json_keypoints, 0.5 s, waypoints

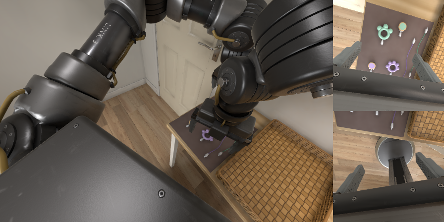R 316 18 242, 0 0 -100, 0 -100 0, 110. L 580 42 197, 28 -11 -95, -35 -94 0, 110. Base. Camera 113 41 574, 51 33 -79, 55 -84 0
{"right": {"points": [316.2, 18.5, 361.8, 316.3, 83.5, 241.8, 316.2, -46.5, 241.8]}, "left": {"points": [546.1, 54.3, 311.0, 557.4, -19.3, 196.6, 602.8, 102.6, 196.6]}, "base": [0.0, 0.0, 0.000]}

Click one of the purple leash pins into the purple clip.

{"right": {"points": [317.0, 18.6, 328.1, 317.0, 83.6, 208.1, 316.9, -46.4, 208.1]}, "left": {"points": [546.7, 54.4, 277.3, 558.0, -19.2, 162.9, 603.4, 102.6, 163.0]}}
